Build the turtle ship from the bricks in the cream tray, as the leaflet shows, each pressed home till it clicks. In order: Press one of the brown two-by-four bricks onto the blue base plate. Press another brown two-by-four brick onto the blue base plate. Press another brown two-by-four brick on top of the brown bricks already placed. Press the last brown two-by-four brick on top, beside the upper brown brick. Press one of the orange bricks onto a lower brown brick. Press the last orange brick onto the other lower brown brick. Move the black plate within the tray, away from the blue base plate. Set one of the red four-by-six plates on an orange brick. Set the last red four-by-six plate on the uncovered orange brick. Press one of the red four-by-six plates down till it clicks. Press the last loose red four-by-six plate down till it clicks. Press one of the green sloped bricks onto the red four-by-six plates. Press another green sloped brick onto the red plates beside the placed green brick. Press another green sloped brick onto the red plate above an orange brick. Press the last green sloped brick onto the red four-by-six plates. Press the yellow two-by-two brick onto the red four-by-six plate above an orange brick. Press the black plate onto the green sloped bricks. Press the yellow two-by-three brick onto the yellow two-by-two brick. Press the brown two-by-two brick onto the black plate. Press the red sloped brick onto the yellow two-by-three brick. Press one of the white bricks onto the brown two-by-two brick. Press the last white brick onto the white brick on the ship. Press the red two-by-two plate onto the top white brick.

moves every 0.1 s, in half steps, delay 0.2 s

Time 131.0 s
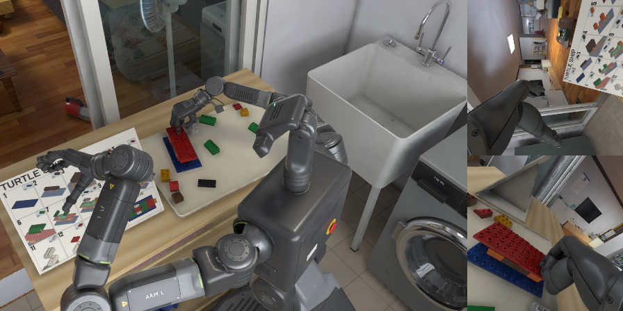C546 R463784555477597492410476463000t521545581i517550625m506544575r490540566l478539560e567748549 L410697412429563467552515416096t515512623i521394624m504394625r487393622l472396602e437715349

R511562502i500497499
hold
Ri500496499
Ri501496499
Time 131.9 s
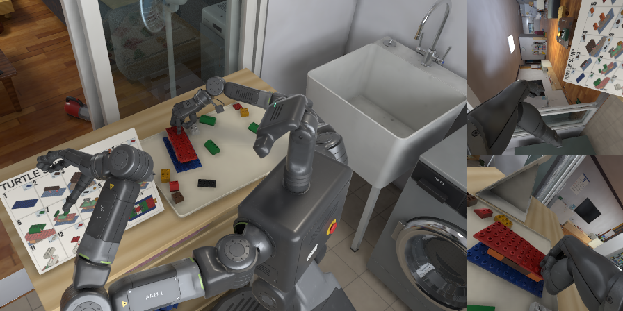C546 R463784555479597492410478463000t521545581i517549625m506544575r490540566l478539560e567748549 L409698413429563467552515416096t515512623i521394624m504394625r487393622l472396602e436715350

R504480499i500498499
R504478499i500498499
Ri499500500
R502494498i500501500
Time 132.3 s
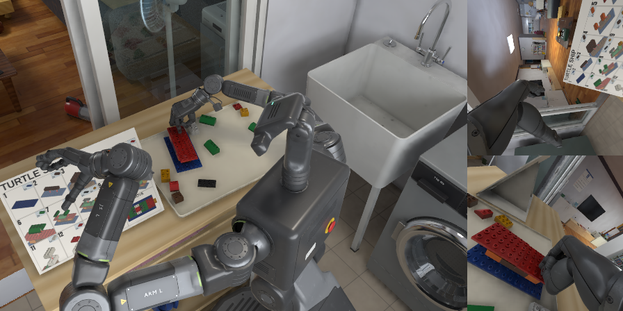C546 R463782556481598492409480463000t521544581i518545624m506544575r490540566l478539560e567746549 L409697413429563467552515416096t515512623i521394624m504394625r487393622l472396602e436715350

hold
Ri500502501
R502498498i500502501
R505496485
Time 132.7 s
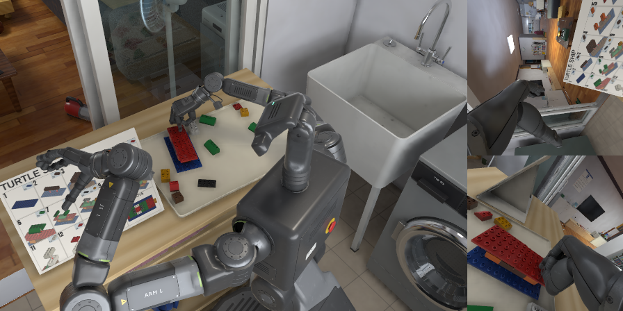C546 R463781555481598493409479463000t521544581i518545624m506544575r490540566l478539560e567746549 L409697413429563467552515416096t515512623i521394624m504394625r487393622l472396602e436715349

R506496470i499502501
R510504457498500500500
R510510457
R508514470
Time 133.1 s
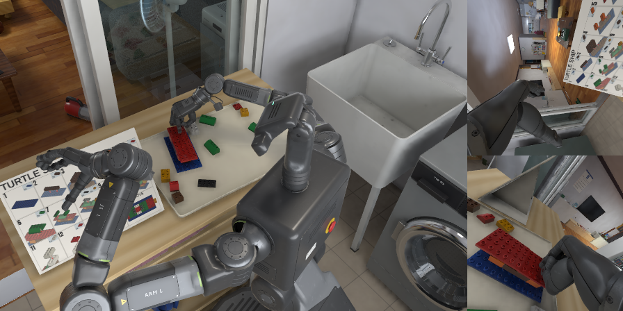C546 R464780551481598492409479463000t521544581i517547624m506544575r490540566l478539560e569746549 L409697413429563467552515416096t515512623i521394624m504394625r487393622l472396602e436715349

R504512487
R502508498
hold
hold
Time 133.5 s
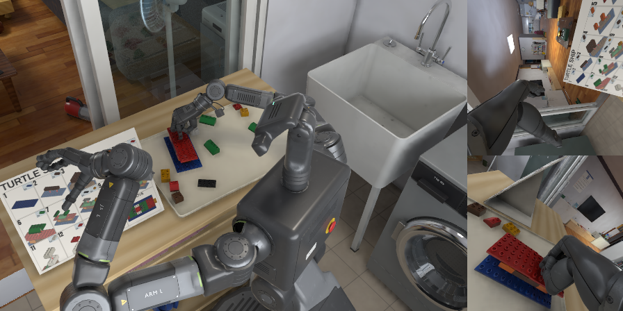C546 R465783547481598492409479463000t521544581i517547624m506544575r490540566l478539560e570748549 L409697413429563467552515416096t515512623i521394624m504394625r487393622l472396602e436715349

hold
R502502500
R504506499
R504512499
R506514499i500502501
R506520501
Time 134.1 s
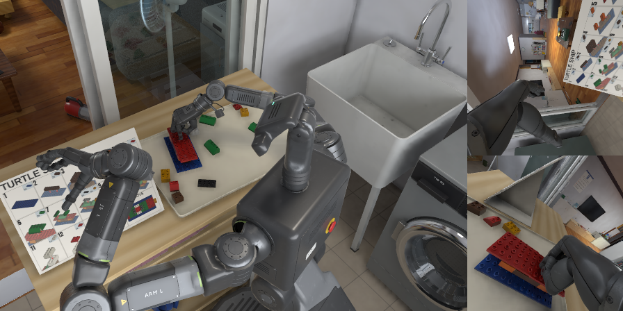C546 R465784547480598492409479463000t521544581i517547624m506544575r490540566l478539560e571748549 L409697413429563467552515416096t515512623i521394624m504394625r487393622l472396602e436715349

R508526500
R508532500
R508538500
R508542500
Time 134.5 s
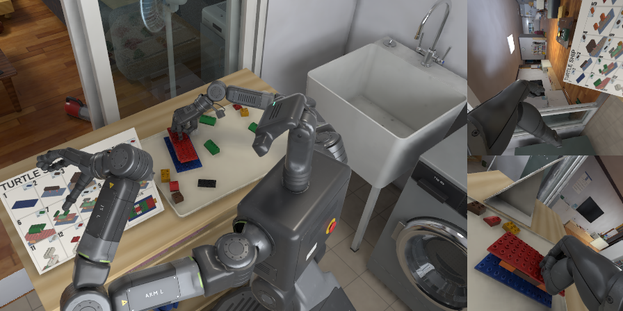C546 R465784547479597492410477464000t521544581i517548625m506544575r490540566l478539560e571749549 L410697413429562467552515416096t515512623i521394624m504394625r487393622l472396602e436715349

R508544500
R508546500
hold
Ri500499500
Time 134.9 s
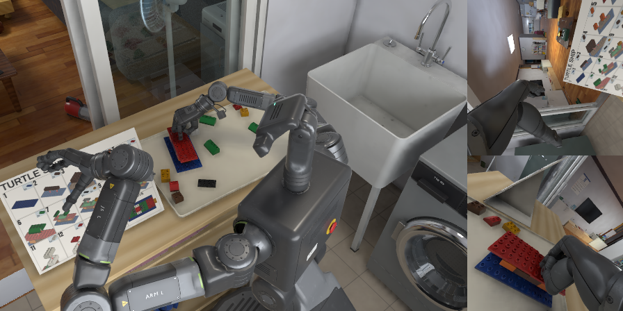C546 R465784547477597492410476464000t521545581i517549625m506544575r490540566l478539560e572749549 L410697412429562467552515416096t515512623i521394624m504394625r487393622l472396602e437715349

hold
Ri500498499
R506542501i500499500
R502528500i500499500
R500512500
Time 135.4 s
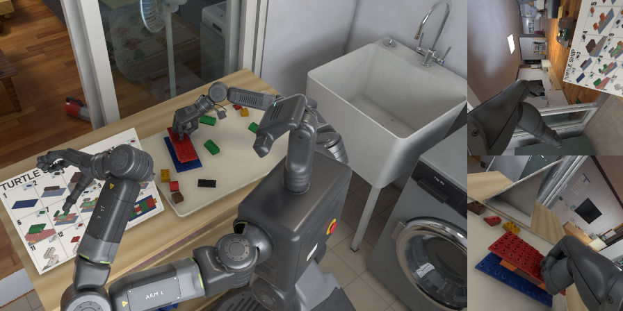C546 R465784547477597491410476464000t521544581i517548625m506544575r490540566l478539560e572749549 L410697412429563467552515416096t515512623i521394624m504394625r487393622l472396602e436715349

R500500498
R502490500
R502482500
R502474500
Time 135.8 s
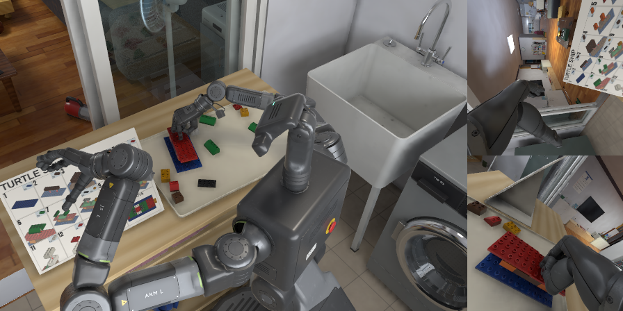C546 R465784547481598491409479463000t521544581i517548625m506544575r490540566l478539560e571748549 L409698413429563467552515416096t515512623i521394624m504394625r487393622l472396602e436715349

R502480498
hold
hold
hold
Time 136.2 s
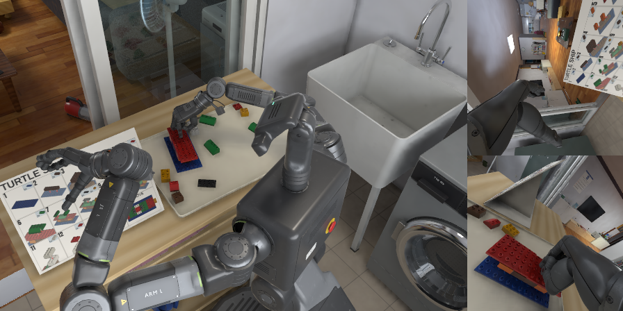C546 R465780547481598492409479463000t521544581i517548625m506544575r490540566l478539560e571747549 L409697413429563467552515416096t515512623i521394624m504394625r487393622l472396602e436715349

R506494489
R510492476
R517496460
R520502447
R519508449502500500500
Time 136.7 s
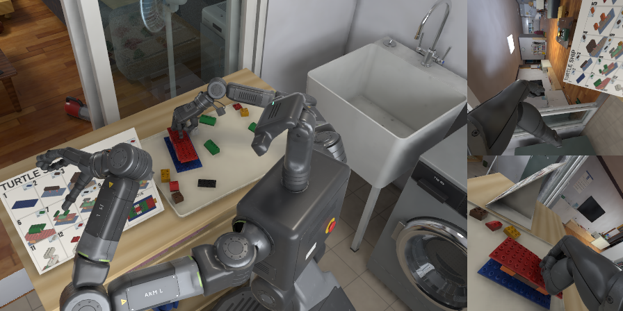C546 R467780542481598492409479463000t521544581i517548625m506544575r490540566l478539560e573747550 L409697413429563467552515416096t515512623i521394624m504394625r487393622l472396602e436715349

R513510463
R508510480
R504510491
hold
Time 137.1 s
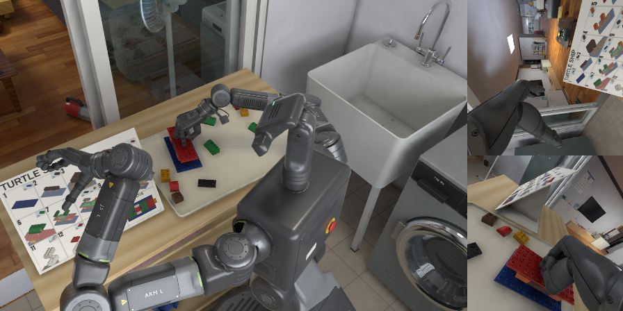C546 R469782536481598493409480463000t521544581i517548625m506544575r490540566l478539560e576748549 L409697413429563467552515416096t515512623i521394624m504394625r487393622l472396602e436715349

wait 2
R502500500
R502504500
R504510501
R504514501
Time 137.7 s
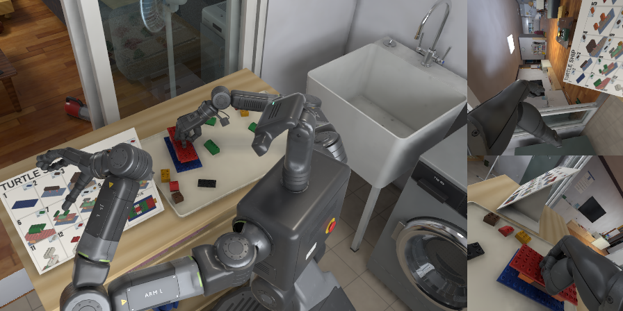C546 R469783536481598493409479463000t521544581i517548625m506544575r490540566l478539560e576748549 L409697413429563467552515416096t515512623i521394624m504394625r487393622l472396602e436715349

R506518501
R506524501
R508528500
R509534502
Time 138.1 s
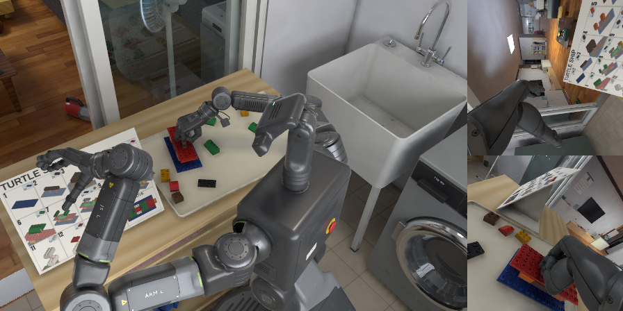C546 R469783536479598493410478463000t521544581i517548625m506544575r490540566l478539560e577749549 L410697413429562467552515416096t515512623i521394624m504394625r487393622l472396602e436715349

R509540502
R509542502
R509544502
hold
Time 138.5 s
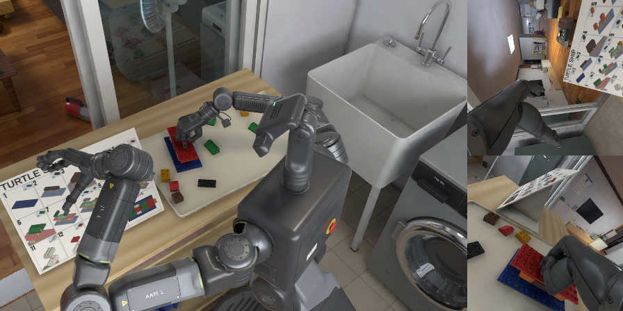C546 R470783536478597492410477463000t521544581i517549625m506544575r490540566l478539560e578749549 L410697412429562467552515416096t515512623i521394624m504394625r487393622l472396602e437715349

R507544503
Ri500498499
hold
Ri501497499
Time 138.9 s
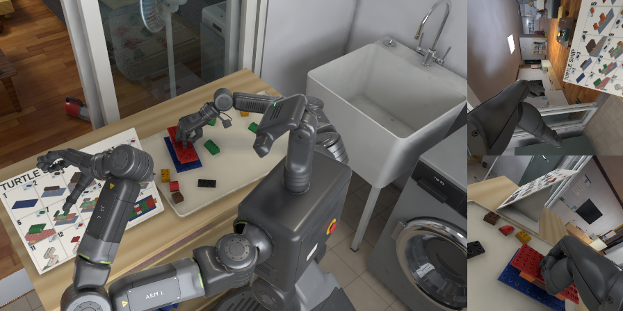C546 R470783536477597492410476463000t521544581i517550625m506544575r490540566l478539560e578749549 L410697412429562467552515416096t515512623i521394624m504394625r487393622l472396602e437715349

R507548503
R509556504i501494498
R511560504i500496499
hold
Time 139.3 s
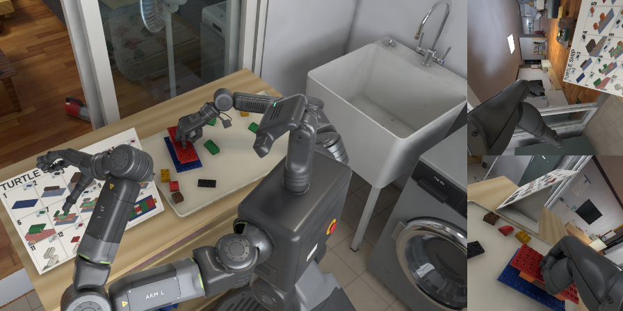C546 R470783536477597492410475464000t521545581i517549625m506544575r490540566l478539560e578750549 L410697412429562467552515416096t515512623i521394624m504394625r487393622l472396602e436715349

R511558504
Ri500497499
hold
R509552502
R504534501
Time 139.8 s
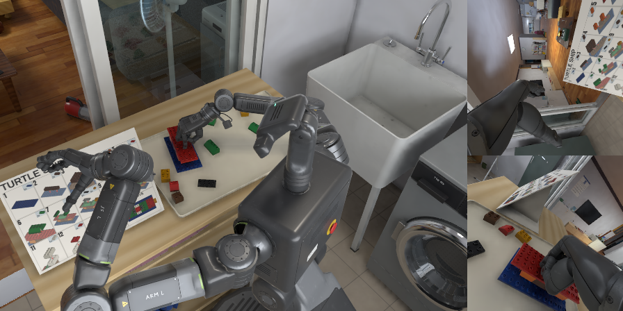C546 R470784536476597492410475464000t521544581i517549625m506544575r490540566l478539560e578750549 L410697412429562467552515416096t515512623i521394624m504394625r487393622l472396602e436715350

R500514500
R500504500
R502494500i501497499
R504476499
R504460499i500498499
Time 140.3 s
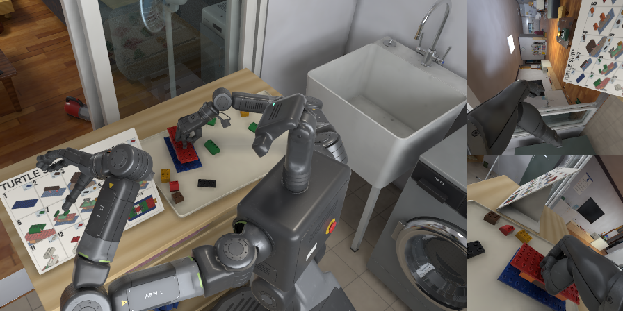C546 R469784536480598492410479463000t521544581i517548624m506544575r490540566l478539560e577749549 L409698413429563467552515416096t515512623i521394624m504394625r487393622l472396602e436715350

R502460500i500501500
R502474500
R502488500
hold
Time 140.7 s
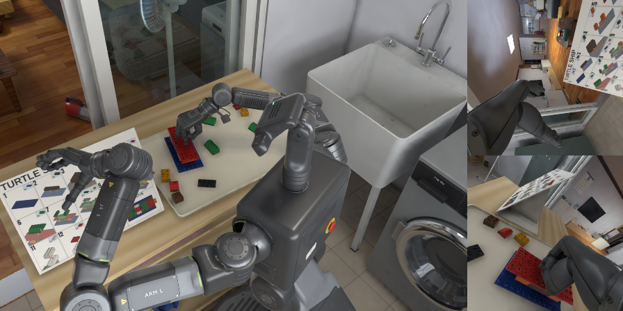C546 R470778536481598493409479463000t521544580i518545623m506544575r490540566l478539560e576747550 L409697413429562467552515416096t515512623i521394624m504394625r487393622l472396602e436715350

hold
hold
Rt500501502i499505502
Rt499500515i497519505
Rt497484537i497540505
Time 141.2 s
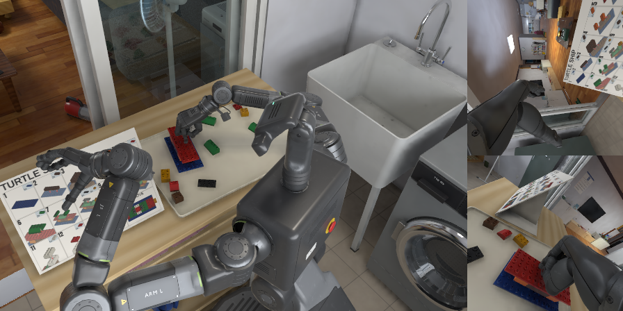C546 R470777536481598493409479463000t521544581i518546624m506544575r490540566l478539560e576747550 L409697413429562467552515416096t515512623i521394624m504394625r487393622l472396602e436715349

Rt495455541i498547501l501500500
Rt495445527i500543496
Rt497460509
Rt498480498
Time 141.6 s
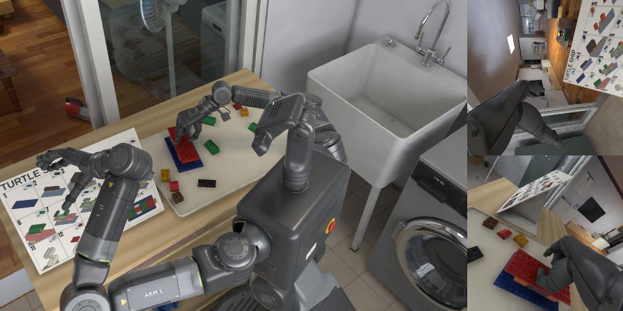C546 R470777536481598493409479463047t517508625i515594627m506544575r490540566l478539560e576747550 L409697413429563467552515416096t515512623i521394624m504394625r487393622l472396602e436715349

hold
Rt500497499
hold
Rt500501500i499498500
